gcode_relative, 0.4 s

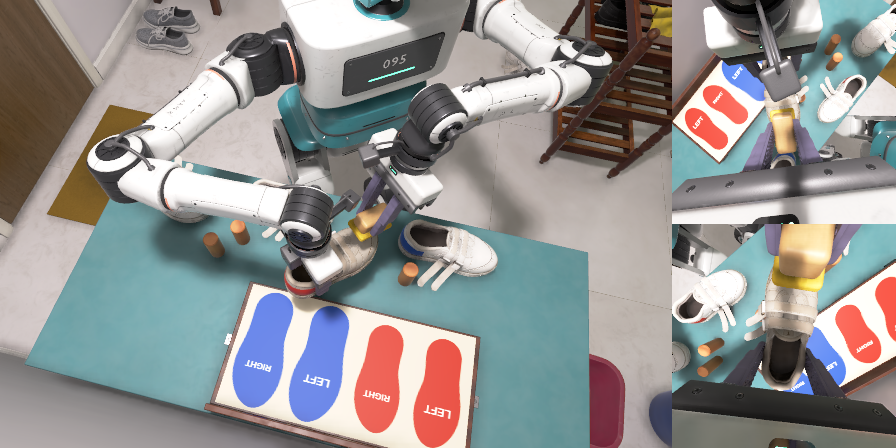R 416 -276 178, 0 0 -100, 98 18 0, 68. L 390 -149 262, 5 -29 -96, -98 -18 0, 33. Base. Camera 654 -354 961, -36 19 -91, 39 92 3

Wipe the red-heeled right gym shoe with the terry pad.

T1 G91 G1 X0.3 Y1.3 Z-0.1 A0.0 B0.0 C0.0 S58.5
T2 G91 G1 X0.4 Y0.8 Z-0.1 A0.0 B0.0 C0.0 S0.0
M100 (base) -20.0 -1.6 8.2
